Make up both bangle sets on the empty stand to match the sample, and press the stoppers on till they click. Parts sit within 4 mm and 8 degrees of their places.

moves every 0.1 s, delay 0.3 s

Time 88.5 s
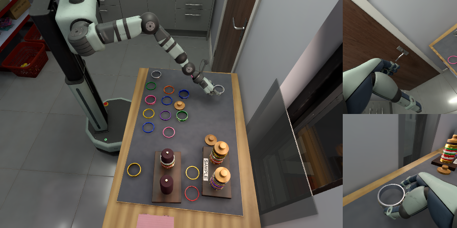C556 R560707431570568522530500405034t512507604i513571605m505537555r492534550e473626460 L497614513500600500402500482081t513510603i518411604m503411605r489410602e419571548

R472483452
R473484453
R472484452
R472484452500500501500r500501499e496488474
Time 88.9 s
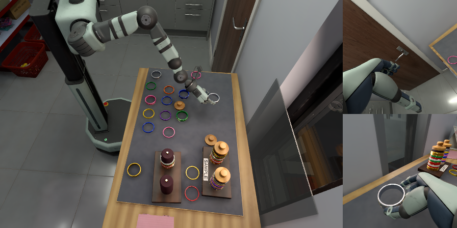C556 R549700410570568522530500405035t512507604i513571605m505537553r492535548e472614451 L498614513500600500402500482081t513510603i518411604m503411605r489410602e419571548

R472484453
R472484453
R472484454
R472483453
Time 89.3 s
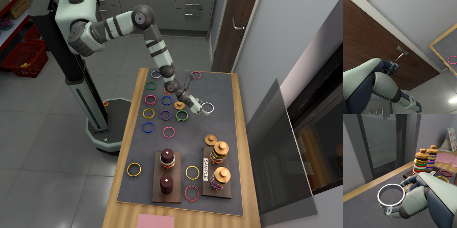C556 R538694389569568522530501405035t512507604i513571605m505538553r492536547e471607440 L497614513500600500402500482081t513510603i518411604m503411605r489410602e419571548

R472483453
R472483452e491501468
R472485453e490503469
R472485453
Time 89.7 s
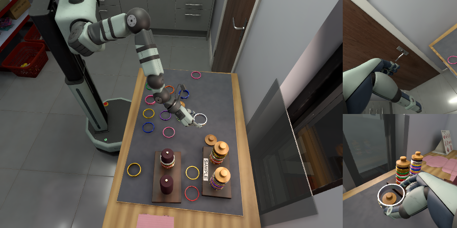C556 R527687369569568522530501405035t512507604i513571605m505538553r492536547e467603427 L498614513500600500402500482081t513510603i518411604m503411605r489410602e419571548

R472486453
R472488453
R471490452
R472492452
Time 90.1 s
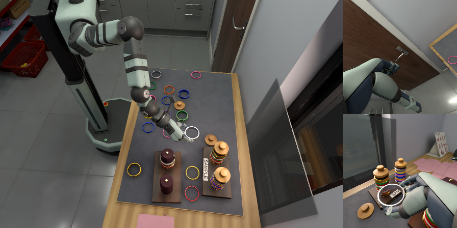C556 R516681349569568522530501405035t512507604i513571605m505538553r492536547e462603412 L498614513500600500402500482081t513510603i518411604m503411605r489410602e419571548

R472495452
R472497452
R471498452499501499500
R473499456
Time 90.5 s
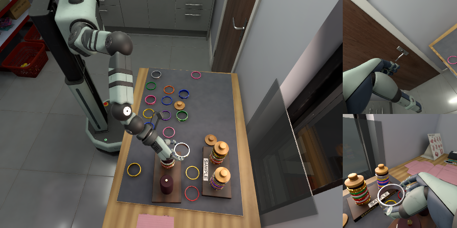C556 R505678328569569523530501405035t512507604i513571605m505538553r492536547e454606396 L497614513500600500402500482081t513510603i518411604m503411605r489410602e419571549

R480504468t502512499i500488499
R488509481
R495506493
R498501499
